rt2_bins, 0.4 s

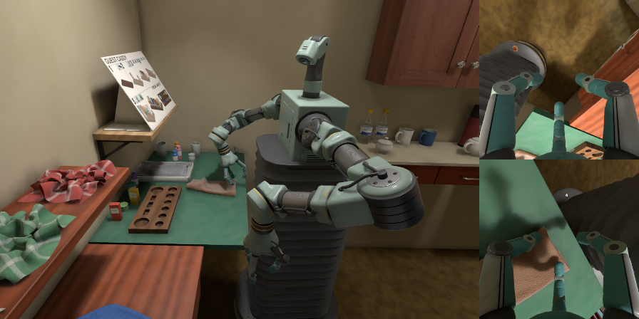R 276 -204 855, -38 5 -92, -40 89 22, 63, tips 0 -40 147, 34 20 147, -34 20 147. L 245 416 904, 0 0 -100, 50 87 0, 60, tips 0 38 146, 33 -19 146, -33 -19 146. Base. Camera 358 964 1511, -7 -90 -43, -100 7 4

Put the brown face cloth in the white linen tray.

0 128 130 115 127 130 130 140 128 128 128 128 128 128 128 128 128 128 128 128 128 128 128 148 128 128 128 128 128 128 128 128 128 128 128 128
